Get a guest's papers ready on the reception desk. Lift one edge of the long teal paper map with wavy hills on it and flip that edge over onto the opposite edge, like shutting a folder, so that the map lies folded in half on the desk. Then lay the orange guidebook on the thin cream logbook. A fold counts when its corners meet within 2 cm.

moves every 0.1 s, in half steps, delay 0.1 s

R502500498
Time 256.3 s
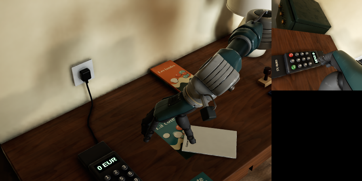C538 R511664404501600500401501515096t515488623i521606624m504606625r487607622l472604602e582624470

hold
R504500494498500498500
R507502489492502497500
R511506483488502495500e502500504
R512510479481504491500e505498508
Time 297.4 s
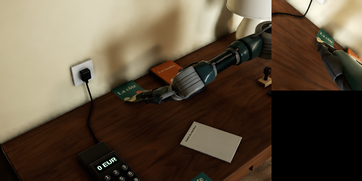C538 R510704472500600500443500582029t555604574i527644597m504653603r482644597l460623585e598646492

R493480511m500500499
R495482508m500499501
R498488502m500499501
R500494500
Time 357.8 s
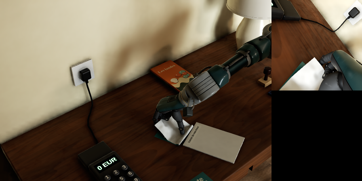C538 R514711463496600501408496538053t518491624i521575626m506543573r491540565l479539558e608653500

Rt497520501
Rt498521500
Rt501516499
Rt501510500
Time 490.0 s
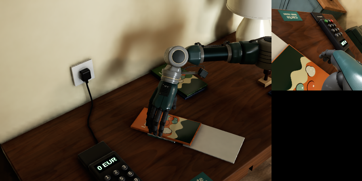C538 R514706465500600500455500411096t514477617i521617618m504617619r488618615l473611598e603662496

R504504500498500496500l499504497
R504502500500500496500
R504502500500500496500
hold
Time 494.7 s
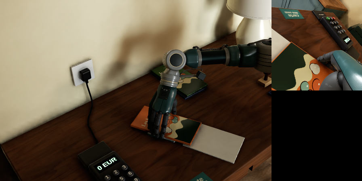C538 R514710465503600499455500411096t515485622i521606624m504606625r488606621l472599605e602664495

R504494498
R504492498
R504492498500500502500
hold
hold
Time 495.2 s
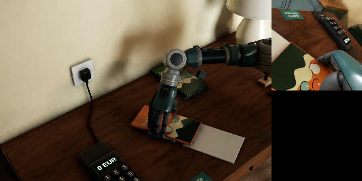C538 R514709465502600499455500411096t515485622i521606624m504606625r488606621l472599605e602664495

hold
R500494498
R500490498
hold
R504496498500500498500
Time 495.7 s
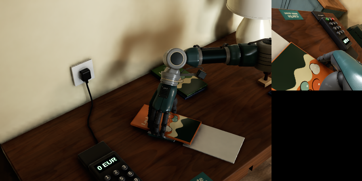C538 R514709466502600499455500411096t515485622i521606624m504606625r488606621l472599605e602663495

R504498498
hold
hold
R502492496
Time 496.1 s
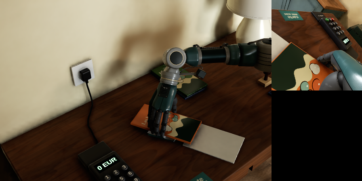C538 R514708466503600499455500411096t515485622i521606624m504606625r488606621l472599605e602663495

R502486496
hold
hold
hold
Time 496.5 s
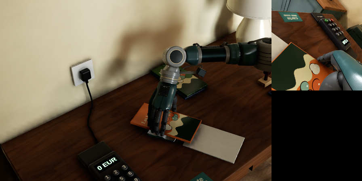C538 R514707465503600499455500411096t515485622i521606624m504606625r488606621l472599605e602663495

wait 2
R502494498
R504488498
R515482491
R529480484
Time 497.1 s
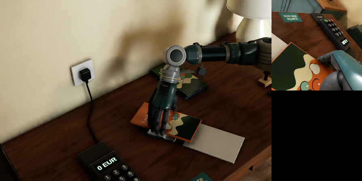C538 R514706465503600499455500411096t515485622i521606624m504606625r488606621l472599605e602662495

R538486477500502502500e530494526
R542492477
R546498475500502500500
R546500475500502500500
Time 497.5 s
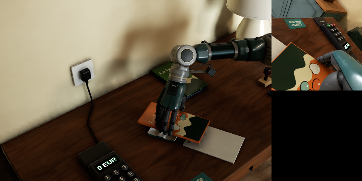C538 R523704461502600499454500411096t515485622i521606624m504606625r488606621l472599605e610661501

R544500473
R544498475500502500500
R546498475500502500500
R546498475500502500500
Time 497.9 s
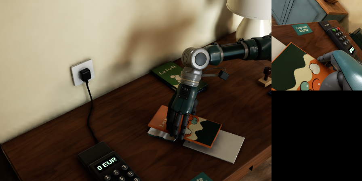C538 R530704456502600499453500412096t515485622i521606624m504606625r488606621l472599605e615662504

R546498473500502500500
R544498475
R544500475500502500500e531494516
R544500475e531492516
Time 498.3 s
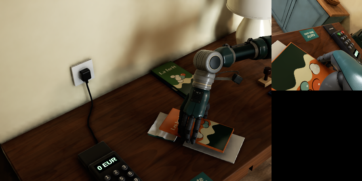C538 R539704452502600499452500412096t515485622i521606624m504606625r488606621l472599605e621662507

R546498473500502500500
R544498475
R540500477
R535500481
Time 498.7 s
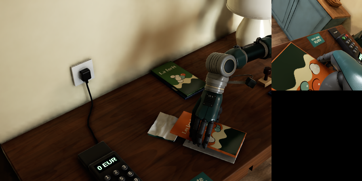C538 R548704447502600499451500413096t515485622i521606624m504606625r488606621l472599605e627661510

R525498484500502500500
R515498489
hold
hold
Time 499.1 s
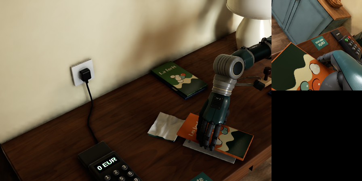C538 R552705445502600499450500413096t515485622i521606624m504606625r488606621l472599605e630660511

R502498498
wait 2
R500498504500504500500
R499496512500510500500
R494494531500520500500
R489492547500532500500
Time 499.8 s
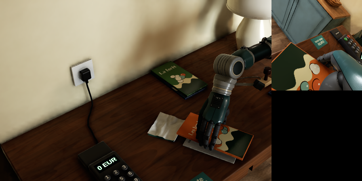C538 R552704446502600499447500415096t515485622i521606624m504606625r488606621l472599605e631660512

R486492557500538502500
R486492557500540502500
R488494557500538500500
R486494557500538500500
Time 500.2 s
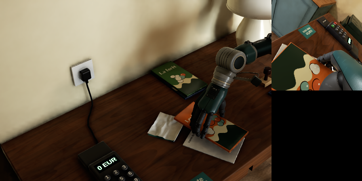C538 R550703456501600498429500430096t515485622i521606624m504606625r488606621l472599605e637659513

R484494555502538500500
R484494555502538500500
R484496555500538500500
R484496555500536502500
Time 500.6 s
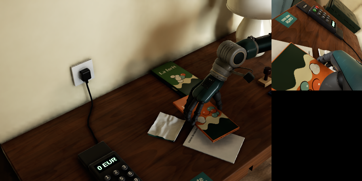C538 R546703468501600498413500451096t515485622i521606624m504606625r488606621l472599605e641658514

R486496549500532502500e512490503
R489496541502526500500
R492496529502520500500
R497498516500514500500
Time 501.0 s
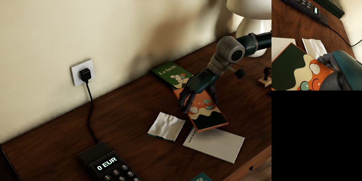C538 R543702480501600497403500474096t515485622i521606624m504606625r487606621l472599605e643656515

R498496506
hold
R502498498
hold
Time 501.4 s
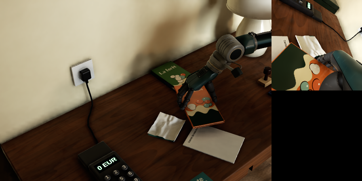C538 R542702481501600497402500478096t515485622i521606624m504606625r488606621l472599605e644656515

hold
R503498492502496500500
R507498483502492500500
R511498465500480500500
R516500451500470500500
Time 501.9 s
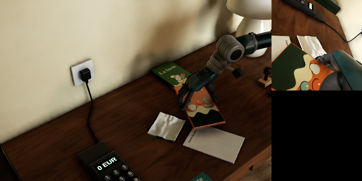C538 R543702480501600498403500474096t515485622i521606624m504606625r487606621l472599605e644656515

R518500441500464500500
R520500440500464500500
R520500440500464500500
R518502441500464500500
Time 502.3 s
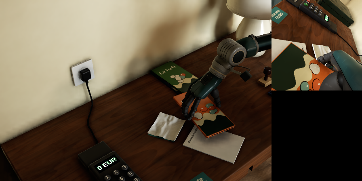C538 R546703469501600498412500452096t515485622i521606624m504606625r487606621l472599605e641657515

R516502439500464500500
R516502439500464500500
R516502439500464500500
R516502441500464500500
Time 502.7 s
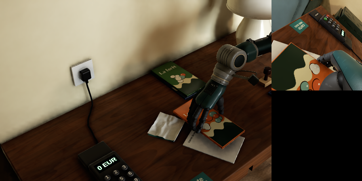C538 R549703458501600498425500434096t515485622i521606624m504606625r487606621l472599605e638659514

R514504439500464500500e467502490
R514508441500466500500
R511516455500474500500
R508524469500482498500
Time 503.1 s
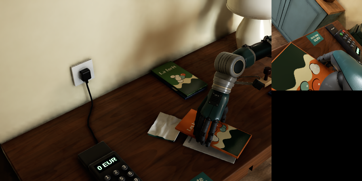C538 R551705447502600499444500417096t515485622i521606624m504606625r487606621l472599605e631659512

R505524486
R502518494
R502510498500500502500
R502502498
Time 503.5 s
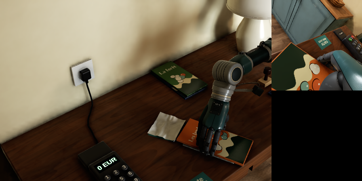C538 R552710443503600499451500413096t515485622i521606624m504606625r487606621l472599605e629662511

hold
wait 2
R500502498
R500508498
R502510498
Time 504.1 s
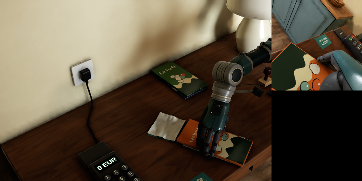C538 R552710443502600499451500413096t515485622i521606624m504606625r487606621l472599605e629662511

R502510498
R502498498
hold
hold
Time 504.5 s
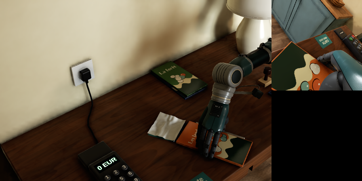C538 R552711443501600498451499413096t515485622i521606624m504606625r487606621l472599605e629662511

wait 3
Rt499510503r500499500l500501500
Rt500504501i500498500m500499500
Rt500499500i500501500m500501500r500501500
Rt500499499i500502499
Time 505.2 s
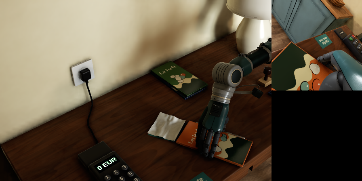C538 R552711443502600498451500413096t515484621i521606624m504606625r487606621l472600605e629662511

Rt500499499i500503499m500503499r500502500l500501499
Rt500498499i500505498m500503499r500503499l500502499
Rt500496497i500507496m500506497r500505497l500504498
Rt500493496i500510494m500510494r500511493l501510494
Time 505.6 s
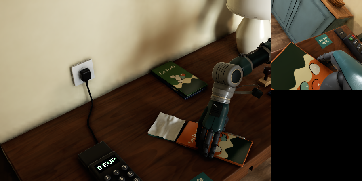C538 R552711443502600499451500413096t515482620i521609623m504609624r487608621l472602604e629662511

Rt500491494i500512492m500511492r500508495l500513490
Rt501493496i500506495m500509494r500509494
Rt499497497i500507494r500506496
Rt500499499i500504496r500504497
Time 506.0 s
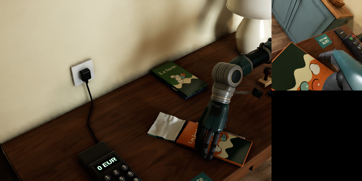C538 R552711443502600499451500413096t516473615i521617619m504621616r487619614l473612596e629662511

Ri500504497
Rl499504497
hold
Rl499504497
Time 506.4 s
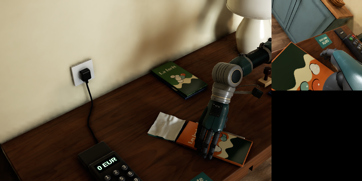C538 R552711443502600499451500413096t515472614i521621615m504622616r487622612l472614595e629662511

R502498498l499503497
hold
hold
R502498498
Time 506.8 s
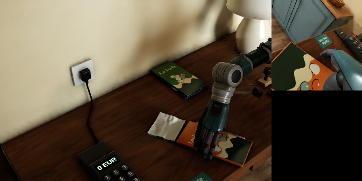C538 R552711443502600499451500413096t515472614i521621615m504622616r487622612l471618592e629662511

R502496498
R502492498
R502486498
R502476498
R502464498
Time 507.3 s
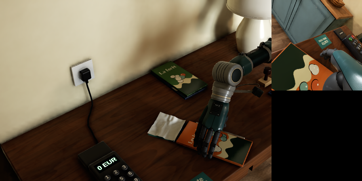C538 R552710443502600499451500413096t515472614i521621615m504622616r487622612l471618591e629662511

R502448498
R504434496
R512420497
R522410496
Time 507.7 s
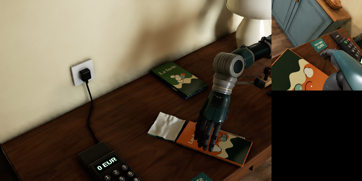C538 R552700443502600499451500413096t515472614i521621615m504622616r487622612l471618591e629659511

R528406498
R528410498e508466505
R524426496
R518444497
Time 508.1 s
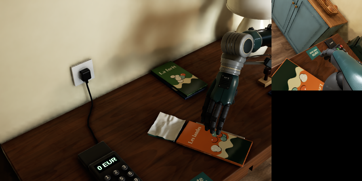C538 R557680443501600499451500413096t515472614i521621615m504622616r487622612l471618591e630652512

R512468497
hold
hold
hold
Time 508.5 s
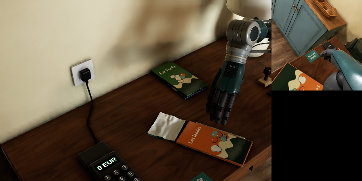C538 R559674443502600499451500413096t515472614i521621615m504622616r487622612l471618591e630651512

hold
hold
R502498498
hold
